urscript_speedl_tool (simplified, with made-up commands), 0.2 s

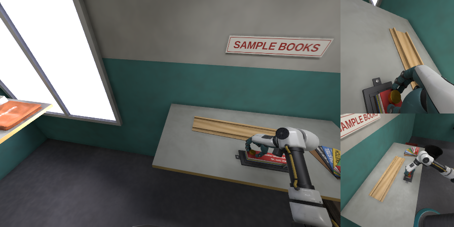R 421 594 400, 2 100 0, -51 1 86, 30, tips 15 25 124, 24 69 125, 6 70 126, -10 41 66, -22 39 58. Base. Camera 662, 0 64 77, 100 0 0

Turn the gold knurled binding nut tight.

speedl(in_tool([-0.003, 0.003, -0.001, 0.01, -0.01, -1.78]), a=5)
rq_move(176)
set_thumb([0.000, 0.000, 0.000])
set_index([0.000, 0.000, 0.000])
set_middle([0.000, 0.000, 0.000])
set_ring([0.000, 0.000, 0.000])
set_little([0.000, 0.000, 0.000])
set_base([0.000, 0.000, 0.00])
